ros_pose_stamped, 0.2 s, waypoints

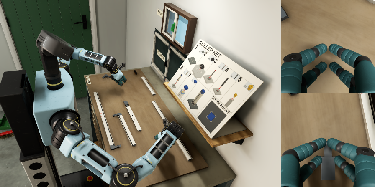R 526 -198 76, 7 46 -88, 99 -15 0, 0, tips 19 -10 128, 19 6 127, -19 18 131, -19 -18 131. L 461 372 102, 42 21 -88, 44 -90 0, 2, tips 19 9 131, 19 -9 131, -19 -10 131, -19 10 131. Base. Camera 122 -836 937, 30 74 -60, 94 -34 6
right_pose: {position: {x: 0.5256, y: -0.1979, z: 0.0764}, orientation: {x: -0.736, y: -0.633, z: -0.183, w: 0.156}}
right_gripper: {position: 0.0001}
right_thumb: {thumb_x: 0.0186, thumb_y: -0.0103, thumb_z: 0.1285}
right_index: {index_x: 0.0186, index_y: 0.0061, index_z: 0.1265}
right_middle: {middle_x: -0.0186, middle_y: 0.0181, middle_z: 0.1306}
right_ring: {ring_x: -0.0186, ring_y: -0.0182, ring_z: 0.1305}
left_pose: {position: {x: 0.4608, y: 0.3718, z: 0.1019}, orientation: {x: -0.945, y: -0.218, z: -0.236, w: 0.055}}
left_gripper: {position: 0.0023}
left_thumb: {thumb_x: 0.0185, thumb_y: 0.0091, thumb_z: 0.1307}
left_index: {index_x: 0.0186, index_y: -0.0094, index_z: 0.1309}
left_middle: {middle_x: -0.0186, middle_y: -0.0097, middle_z: 0.1313}
left_ring: {ring_x: -0.0186, ring_y: 0.0101, ring_z: 0.1312}
base: {forward: 0.0000, left: 0.0000, turn_left: 0.000}

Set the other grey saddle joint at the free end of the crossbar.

right_pose: {position: {x: 0.4857, y: -0.1183, z: 0.0789}, orientation: {x: -0.657, y: -0.715, z: -0.163, w: 0.176}}
right_gripper: {position: 0.0000}
right_thumb: {thumb_x: 0.0187, thumb_y: -0.0109, thumb_z: 0.1282}
right_index: {index_x: 0.0186, index_y: 0.0058, index_z: 0.1264}
right_middle: {middle_x: -0.0186, middle_y: 0.0054, middle_z: 0.1268}
right_ring: {ring_x: -0.0186, ring_y: -0.0055, ring_z: 0.1268}
left_pose: {position: {x: 0.4608, y: 0.3717, z: 0.1020}, orientation: {x: -0.945, y: -0.218, z: -0.236, w: 0.055}}
left_gripper: {position: 0.0027}
left_thumb: {thumb_x: 0.0185, thumb_y: 0.0091, thumb_z: 0.1306}
left_index: {index_x: 0.0186, index_y: -0.0097, index_z: 0.1310}
left_middle: {middle_x: -0.0186, middle_y: -0.0100, middle_z: 0.1311}
left_ring: {ring_x: -0.0186, ring_y: 0.0100, ring_z: 0.1312}
base: {forward: 0.0000, left: -0.0001, turn_left: 0.000}
